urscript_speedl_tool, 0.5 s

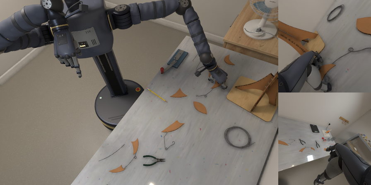R -313 524 494, 0 100 0, 17 0 -99, 72, tips 15 -12 123, 15 105 124, 6 43 74, -10 40 66, -21 39 60. L 348 1021 666, 11 99 11, -69 0 72, 32, tips 16 -14 109, 16 -79 109, 6 -43 74, -10 -40 65, -21 -39 57. Camera 1820, -12 84 54, 99 14 0

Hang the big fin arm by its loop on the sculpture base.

speedl(in_tool([0.000, 0.000, 0.000, 0.00, 0.00, 0.00]), a=5) # right
rq_move(65) # right
set_thumb([0.000, 0.000, 0.000]) # right
set_index([0.000, 0.000, 0.000]) # right
set_middle([0.000, 0.000, 0.000]) # right
set_ring([0.000, 0.000, 0.000]) # right
set_little([0.000, 0.000, 0.000]) # right
speedl(in_tool([0.002, 0.002, -0.055, 0.00, 0.00, 0.01]), a=5) # left
rq_move(169) # left
set_thumb([0.000, 0.000, 0.000]) # left
set_index([0.001, -0.002, -0.001]) # left
set_middle([0.000, 0.000, 0.000]) # left
set_ring([0.002, 0.000, 0.002]) # left
set_little([0.000, 0.000, 0.002]) # left
